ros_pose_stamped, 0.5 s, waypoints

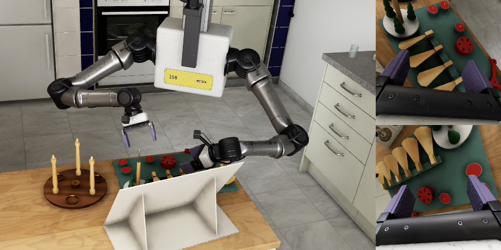R 421 -111 145, 38 40 -84, 25 -91 -32, 94. L 469 88 131, -16 -82 -55, -99 16 5, 94. Base. Camera 1898 264 1101, -86 -12 -50, -18 98 9
right_pose: {position: {x: 0.4209, y: -0.1106, z: 0.1454}, orientation: {x: -0.954, y: -0.088, z: -0.215, w: 0.190}}
right_gripper: {position: 0.0940}
left_pose: {position: {x: 0.4692, y: 0.0879, z: 0.1310}, orientation: {x: 0.578, y: -0.662, z: 0.293, w: 0.376}}
left_gripper: {position: 0.0940}
base: {forward: 0.0000, left: 0.0000, turn_left: 0.000}

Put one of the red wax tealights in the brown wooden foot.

right_pose: {position: {x: 0.4501, y: -0.1553, z: 0.1348}, orientation: {x: -0.959, y: -0.079, z: -0.271, w: 0.023}}
base: {forward: 0.0001, left: 0.0001, turn_left: 0.000}
